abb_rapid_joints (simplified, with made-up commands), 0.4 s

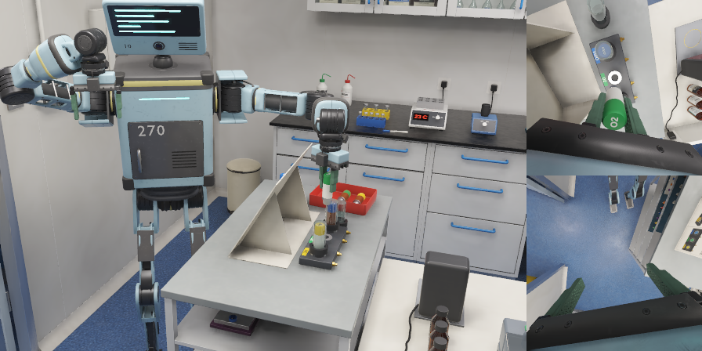R joints 122 38 -73 101 -66 115 -110, 389 -187 431, 0 0 -100, 0 100 0, 110. L joints 100 61 -83 75 -92 97 136, 502 486 217, -1 0 -100, 85 53 -1, 30. Torso joints 505. Base. Camera 1985 36 840, -92 15 -36, 16 99 1
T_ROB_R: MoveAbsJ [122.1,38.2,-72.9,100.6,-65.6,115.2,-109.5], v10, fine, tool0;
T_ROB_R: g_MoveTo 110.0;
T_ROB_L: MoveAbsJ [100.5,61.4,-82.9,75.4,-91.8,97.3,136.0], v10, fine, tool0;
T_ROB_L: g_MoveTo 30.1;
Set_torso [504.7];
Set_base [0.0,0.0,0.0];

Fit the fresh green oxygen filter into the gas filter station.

T_ROB_L: MoveAbsJ [94.3,61.6,-83.8,75.8,-93.3,90.1,136.1], v150, fine, tool0;
T_ROB_L: g_MoveTo 20.9;
Set_base [-0.2,0.0,0.0];
